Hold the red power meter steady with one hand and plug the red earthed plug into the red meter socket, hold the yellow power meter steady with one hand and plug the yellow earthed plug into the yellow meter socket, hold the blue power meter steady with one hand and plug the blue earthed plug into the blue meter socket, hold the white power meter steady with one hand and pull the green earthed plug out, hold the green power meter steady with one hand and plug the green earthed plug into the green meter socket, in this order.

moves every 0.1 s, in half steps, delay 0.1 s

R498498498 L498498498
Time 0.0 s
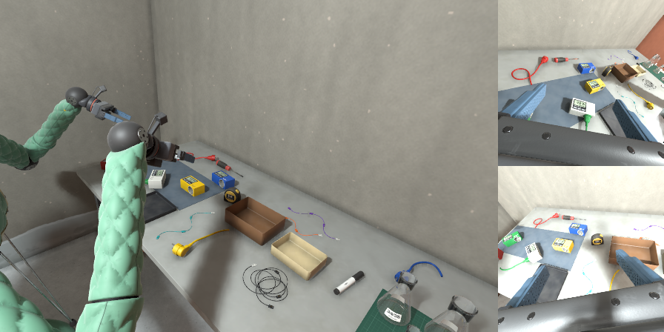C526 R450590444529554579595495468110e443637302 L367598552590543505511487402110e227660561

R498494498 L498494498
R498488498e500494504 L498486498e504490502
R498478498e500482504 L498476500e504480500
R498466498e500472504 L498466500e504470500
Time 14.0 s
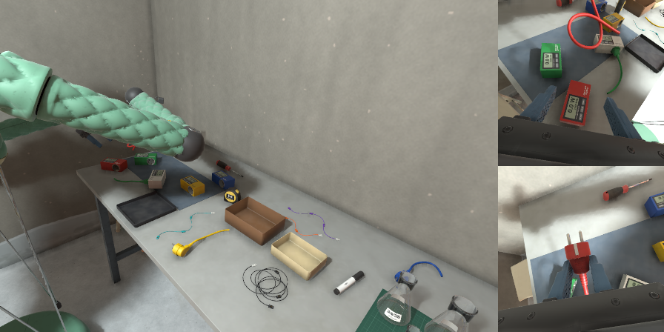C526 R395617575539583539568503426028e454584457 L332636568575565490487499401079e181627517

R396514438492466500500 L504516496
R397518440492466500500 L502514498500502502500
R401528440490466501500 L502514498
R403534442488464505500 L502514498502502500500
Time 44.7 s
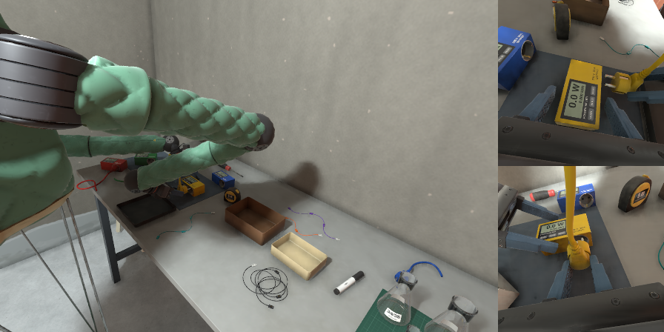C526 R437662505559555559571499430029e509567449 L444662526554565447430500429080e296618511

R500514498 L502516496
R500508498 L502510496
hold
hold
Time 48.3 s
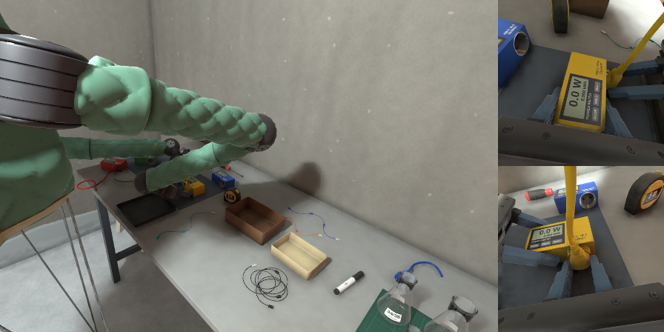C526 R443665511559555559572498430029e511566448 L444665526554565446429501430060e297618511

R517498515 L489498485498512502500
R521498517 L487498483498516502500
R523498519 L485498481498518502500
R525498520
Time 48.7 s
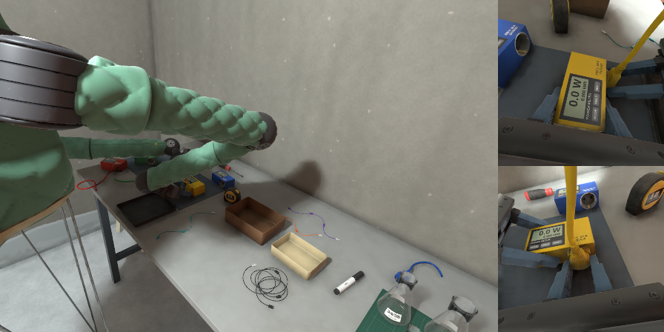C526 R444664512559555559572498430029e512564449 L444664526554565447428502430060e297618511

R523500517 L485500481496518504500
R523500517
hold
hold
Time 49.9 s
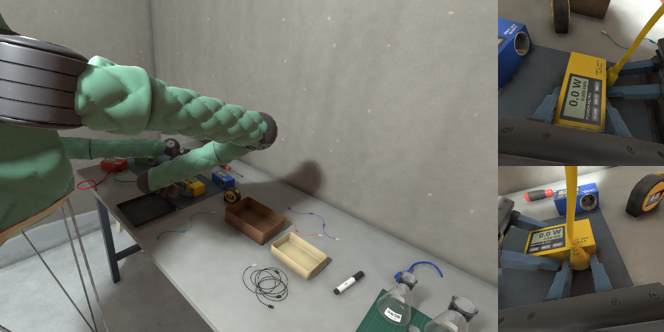C526 R445665512559554559572498430029e512565448 L445665526554565446429500429060e297618511

L502496500500496500500
hold
hold
R500498498500500500500 L500496498500500500500
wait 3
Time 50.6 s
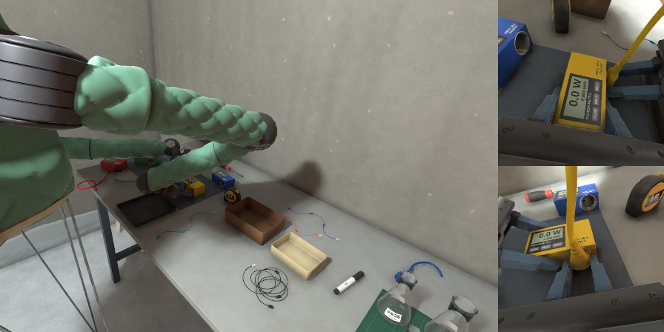C526 R445665512560554560572498430029e511565449 L445665526554565447430500429060e297618511

R500498498500500500511 L498496498500500500510
hold
hold
hold
R498496498 L500498498
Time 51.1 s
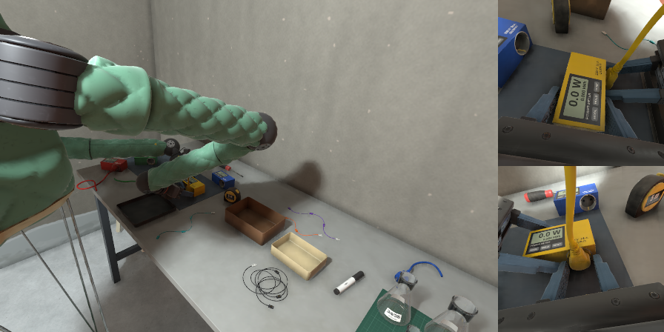C526 R445665512560554560572498430040e511565449 L445665526554565447430500429070e297618511

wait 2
R493492490 L500494500500498500500
R481484479 L502492502500496500500
R470472468 L500488502
R460462458 L498484500
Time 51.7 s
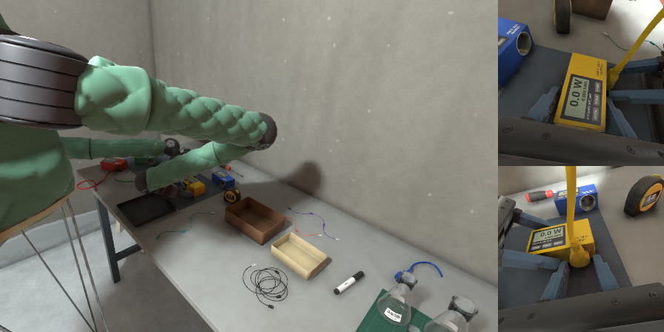C526 R442663509560554560572498430040e511565449 L445664526555565447431500428070e296618511

R453454449500502502500 L496478502
R451448445500504502500e491500509 L496474502
R465442446498510506500 L496472502
R485442447497518512500 L498470502
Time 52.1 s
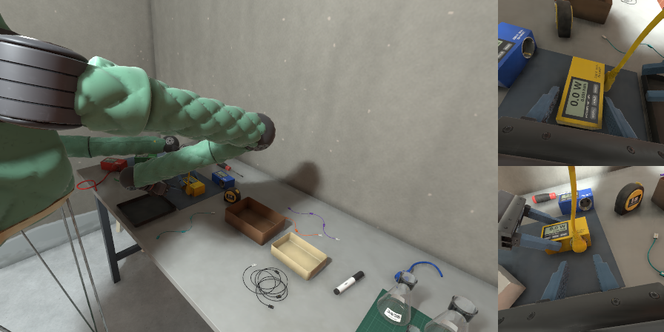C526 R432652499560555558570499429040e510565450 L444660527555565447431500428070e295616512

R519446447495528520500 L498468504
R549450449492536526500 L500466502
R579454447492540530500 L500464502
R598462444492540530500e589474381 L500464504
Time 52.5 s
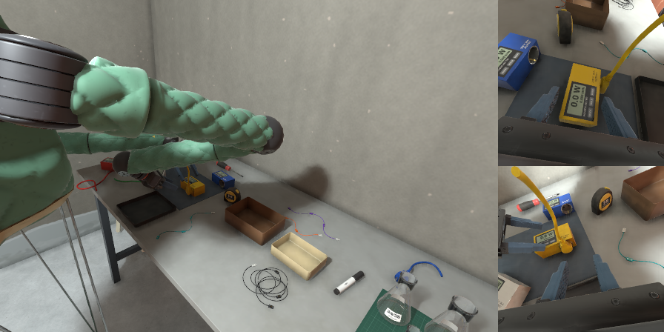C526 R438641488561568542552505415040e523565434 L444653528555565447431500428070e294614514

R608468444492538526500e588464373 L502464506
R609474447493534522503e576464370 L502466506
R611480447493534520500e570460366 L502466508
R609484449493532520500 L504468508500500500503
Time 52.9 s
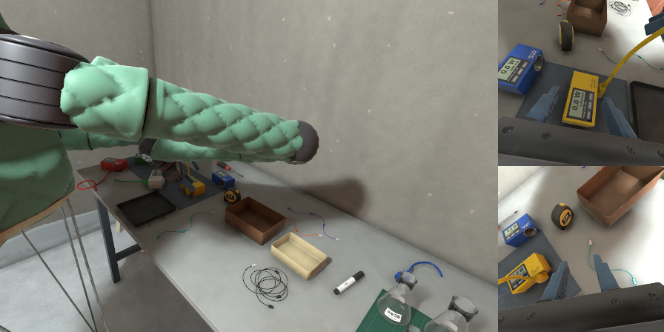C526 R462635476555581521526508404043e541557405 L444646530555565448431500428070e294612517

R611484451493530518500 L505466510
R611486451493530516500 L507468510500502500500
R611488451493530514500 L509468511
R611490453493530514500e518460397 L511470511
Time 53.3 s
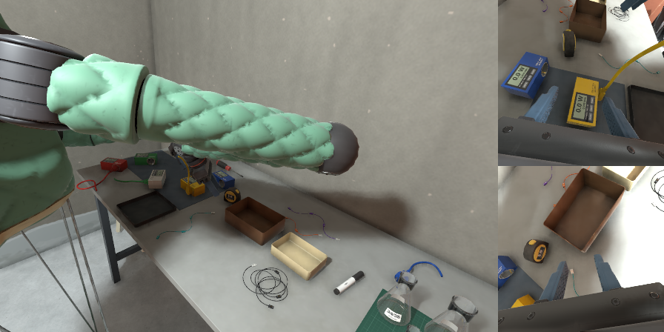C526 R487633465547588505501505400043e549549375 L446639532554565447430500428073e297609519

R609490452495532514500e512462403 L511472511
R611490453495532512503e508468406 L515472513500502498503
R613492451493532512500e503472414 L517476513
R611494453495534512500e498478428 L519478513
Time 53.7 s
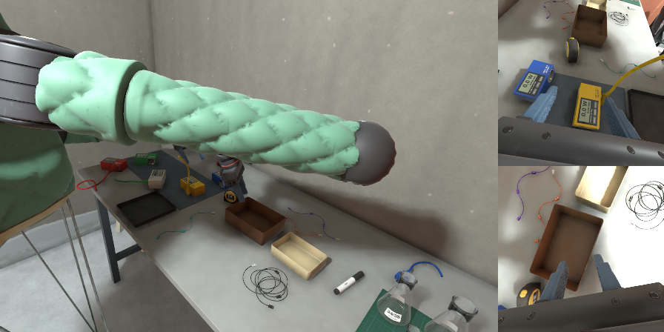C526 R512632455537593491478499402044e551541353 L450634535554565447430500429076e301607521

R613494453495536510500e498478436 L521480513
R613496451496536508500 L523484513500502500504
R611494455498536508500 L523486513
R611496455498536508500 L523486513
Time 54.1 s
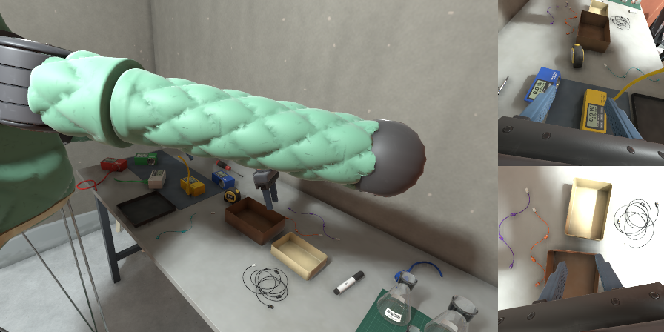C526 R537631444525595479453493412046e550536338 L455631538554565446429500430080e308605523

R611498455498538508500 L523492513
R611498455498540506500 L527494514500502500500
R609498456498542504500e500492498 L527498514
R611502455498544504500 L527500514
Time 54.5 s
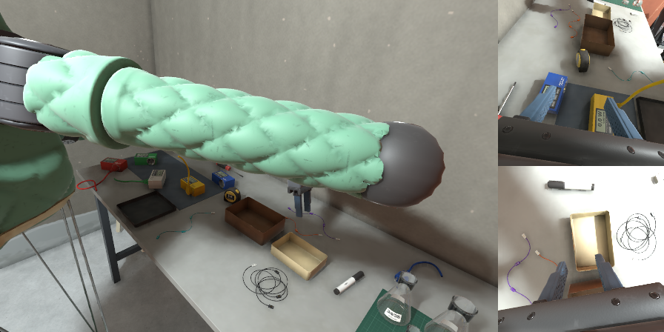C526 R562632435512595472429488430046e549534331 L461629541553565445428500430080e315603524

R609500456498546502500 L525502512
R609504456500548502500 L523504511502502498500
R609502460500550500500 L523508511
R609504458500552498500 L523512509500500500500
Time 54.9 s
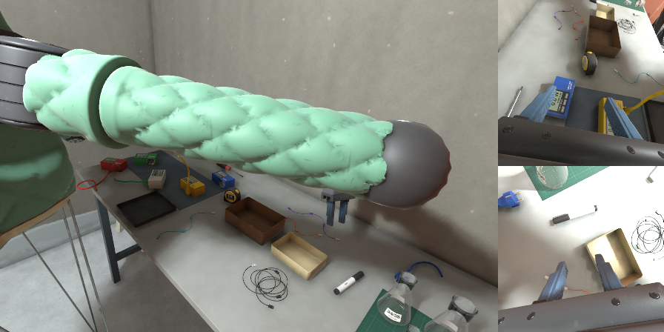C526 R587633425498595469409485460046e548534330 L468631544553565445428500431080e323602524

R607508460502554496500 L521514509500500500500
R602508462502558494500e509514547 L521514509
R596510466502560492500 L517518509500502500500
R590510469502560492500 L516520507
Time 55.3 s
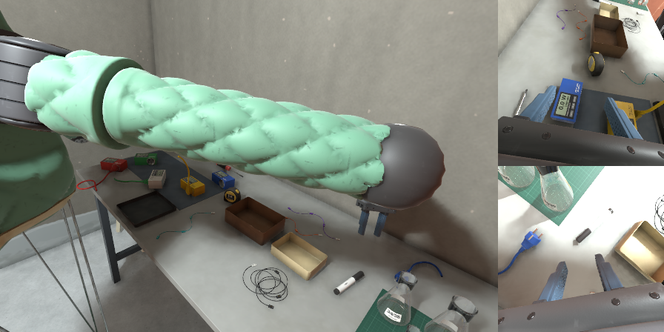C526 R611636417487595473401487501046e549535335 L473635547552565445427500431080e329601524

R582514473503560490500 L514524505
R574514476503560488500 L512526505
R563516480503560486500 L510528503
R555518483503558484500 L506526502500502500500
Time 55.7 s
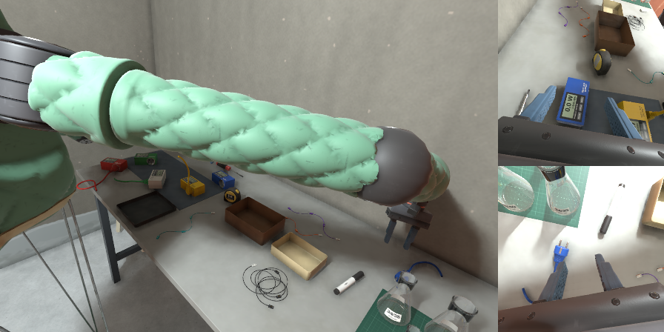C526 R629640411483597482411493546046e550539340 L477641548552565444427500432080e334602522

R541520486503552486500 L502524502
R533518488503544488500e503522546 L502520500
R522516493503530490500 L500514498
R514510497500518494500 L498506500
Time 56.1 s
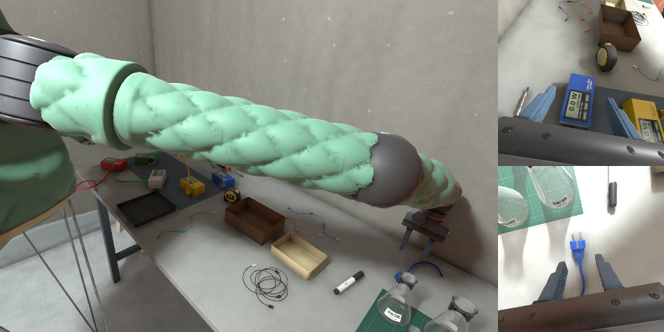C526 R639645409487599490433499574046e550541344 L478647549551565443426499433080e337602521

R504504496500510496500 L496502500
R498498498
hold
hold
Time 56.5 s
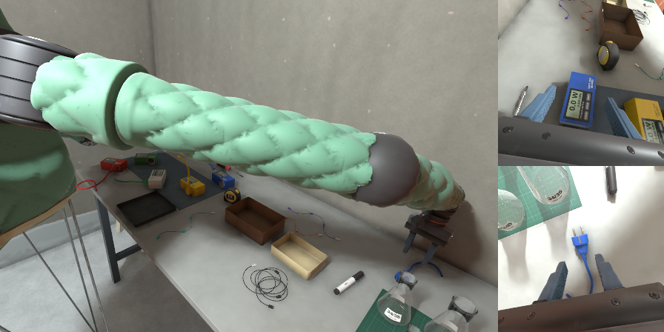C526 R640646408488599491438500579046e550542344 L478648549551565443426500433080e337603521

L498496500
hold
R494494502 L496496500
R492494502 L494496502
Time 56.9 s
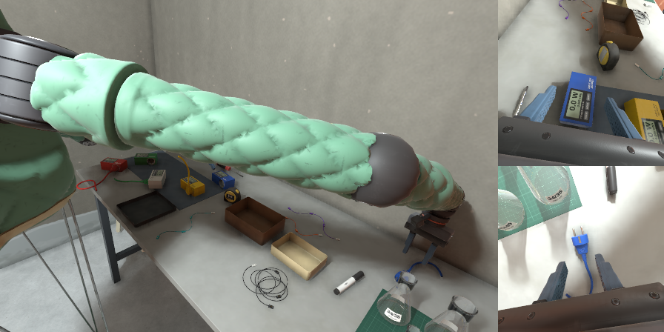C526 R640646408488599491438500579046e550542344 L478648549551565443426500433080e337603521

hold
hold
hold
R496504498
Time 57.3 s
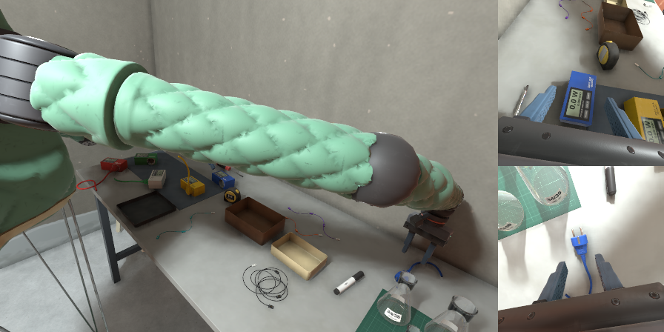C526 R640646409489599491438500579046e550542343 L477648549551565444426500433080e336603521

R494514498502500498500
R494528498502498496500
R494538496504498496500
R494544496502500496500
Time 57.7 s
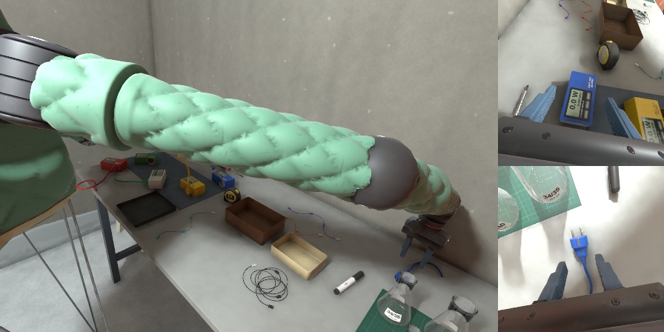C526 R639653408490599492437500578046e550544344 L478648549551565444426500433080e336603521

R496542496
R494540498502500498500
R494536498
R496528498
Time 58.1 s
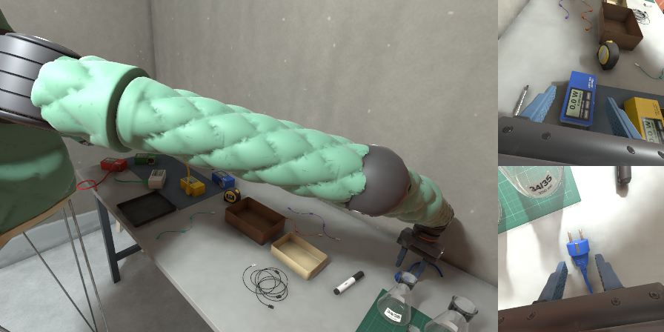C526 R639663408491599493438500578046e549549346 L478648549551565443426500433080e336603521

R496520498
R496512498
R496504500
R496500500
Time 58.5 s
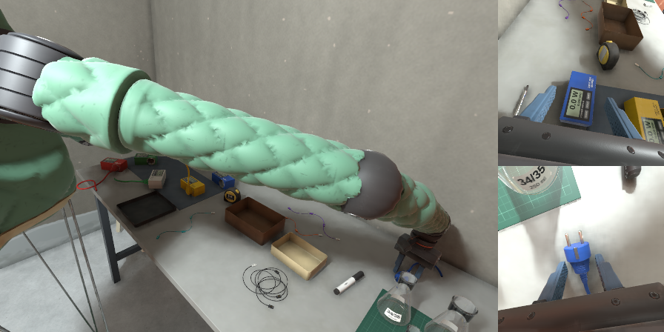C526 R639667408491599493437500578046e549551348 L478648549551565444426500433080e336603521

R496496498
hold
R498494498500500500460
R498496500500500500460
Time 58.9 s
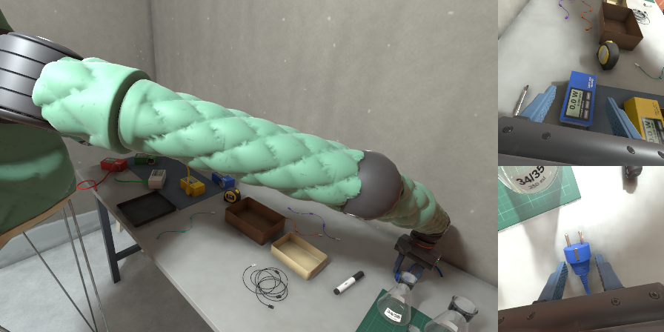C526 R639667407491599494437500578046e549551348 L478648549551565444426500433080e336603521

R496496500500500500460
R496494500500500500466
hold
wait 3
R496486500
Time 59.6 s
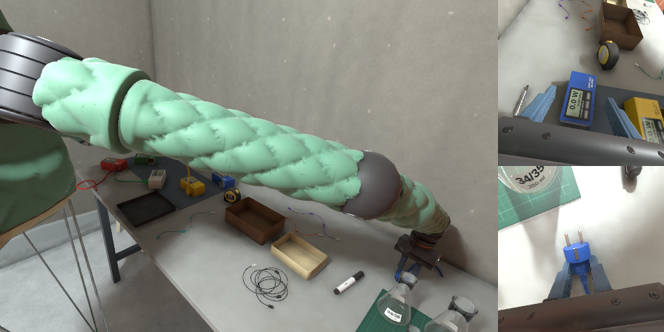C526 R639667408491599494437500578028e549552348 L478648549551565444426500433080e336603521

R494476500e501502524
R490458503e501490512
R483438509e502482500 L496496498500500498500
R471422514
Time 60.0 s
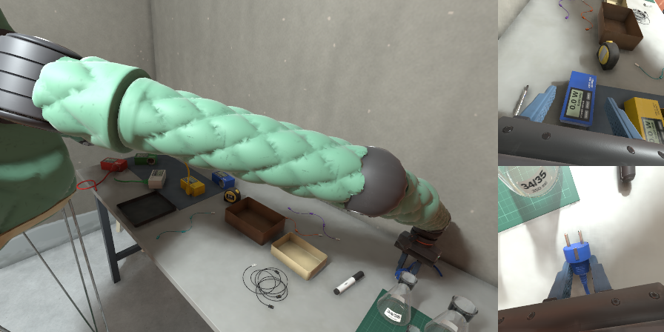C526 R638661409492599494438500578028e549546344 L478648549551565443426500433080e336603521

R459412522500496500500
R446412531500488500500
R438416538498478502500 L498496498
R431424544498466502500
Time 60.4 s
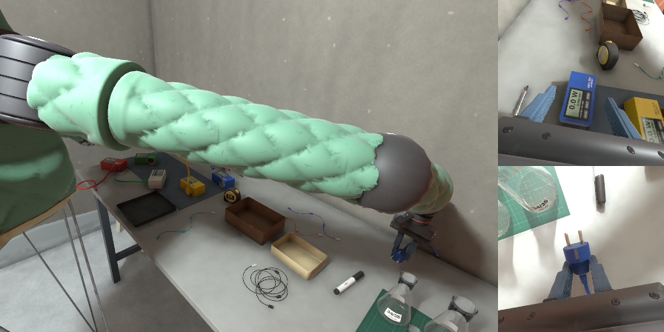C526 R628644414493599493433500574028e549537333 L477648549552564443426500433080e336603521

R427434546500458502500
R427446546500450502500
R429456544500448502500
R427462546500446502500e505494518
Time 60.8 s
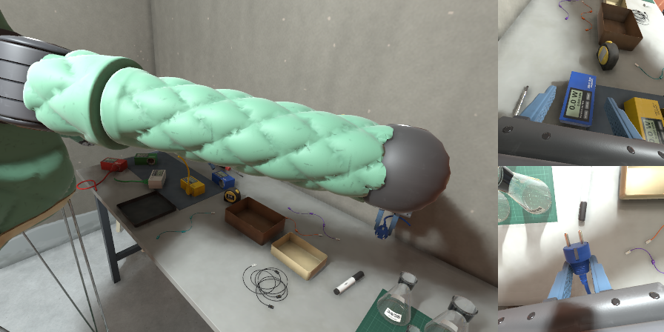C526 R613631424495599490412500548028e548534329 L477648549552564443426500433080e336603521

R425466546498446500500 L496496498500502498500
R423466549498446500500
R419470551500446502500
R417472555500446502500 L498496500
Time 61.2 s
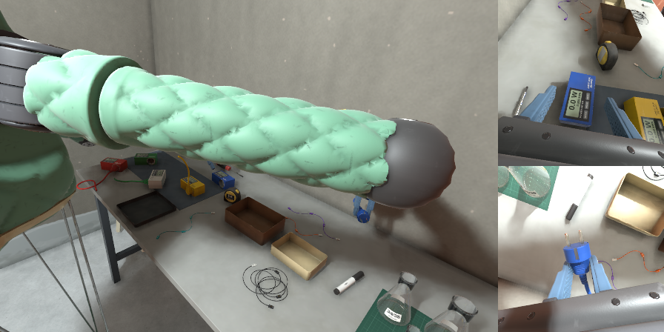C526 R598624435499599488400500509028e548532329 L477648549552564443425501433080e336603521

R413476555500446500500
R413480555500446500500
R413482555498446500500e509504547 L496496498
R410484557498446500500e509506551
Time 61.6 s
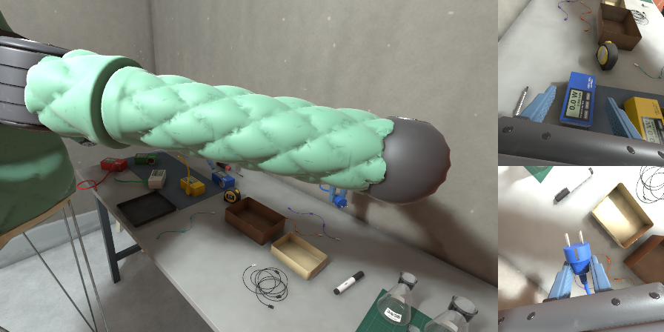C526 R579620447504599488405500468028e549532334 L477648549552564443426501433080e336603521

R408484561500446500500e509510555 L498496498
R406490558500446500500e509510557
R410492559500448500500e508510561 L498496498498500498500
R408494561500446500500e508510571
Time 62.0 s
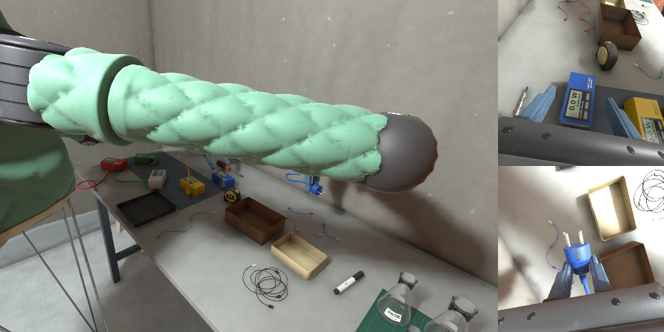C526 R560618460509599490426500433028e551533342 L478647549552564443426501433080e336603520

R406496562500444500500e506516570 L496496498
R408498561500446500500e504518574
R410502557500448500500e503516576 Le524500495
R410506557500446500500e501516578
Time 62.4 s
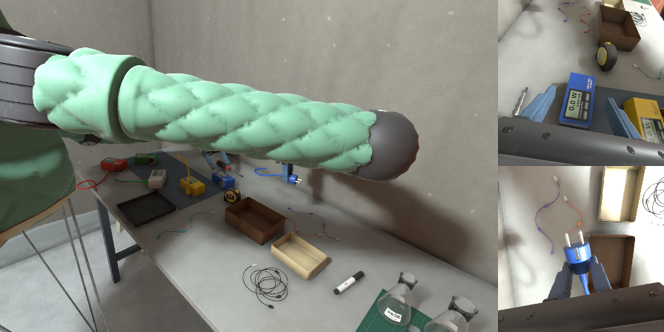C526 R540619473512599494459500409028e552535356 L477647549552563442426501433080e337603520

R412506557500446500500e499516578
R415508555500448500500
R415512555500446498500 L498496498500502500500
R419514551500446498500
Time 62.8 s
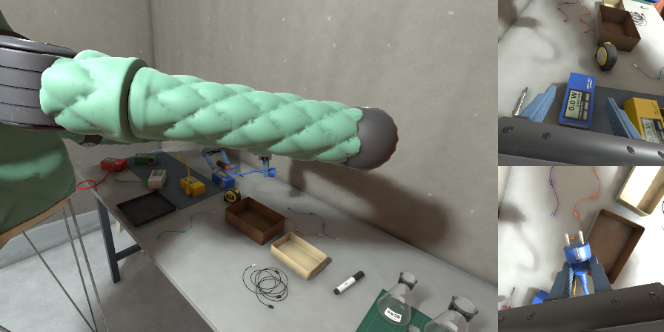C526 R522621486514599499499500400028e551538370 L477647549552563442425501433080e337604520

R419514551502444500500
R423518549502446500500e487516575
R425520548500446500500e485516577
R429522546500446500500e483516575 L496498498500500498500
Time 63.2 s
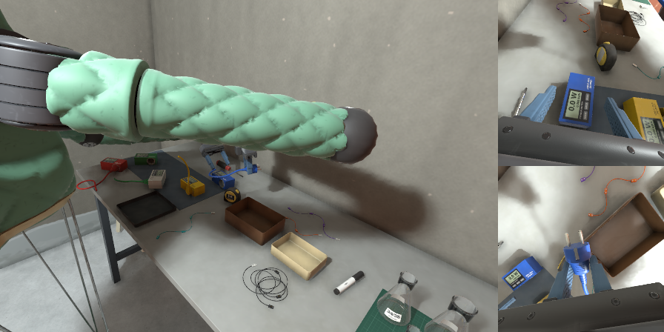C526 R505626497514599506540500408028e549541384 L477647548552563442425500434080e337603520

R433526542502446500500e484516565
R435528540502446500500
R438534538502448498500
R440544536502454498500
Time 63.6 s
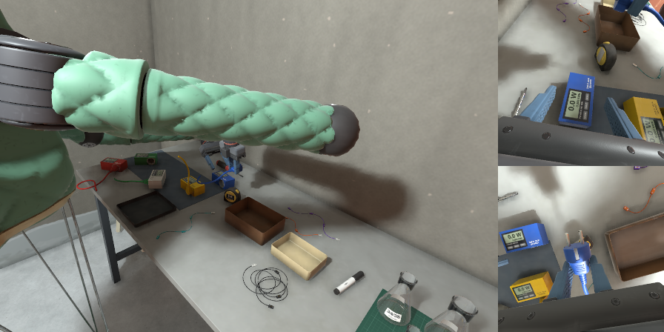C526 R491632507510599511573500432028e546544397 L477648548552562442425501434080e337604520

R440558534502460500500
R450562529500472500500
R460558524500482500500 L498498498498500500500
R473546514
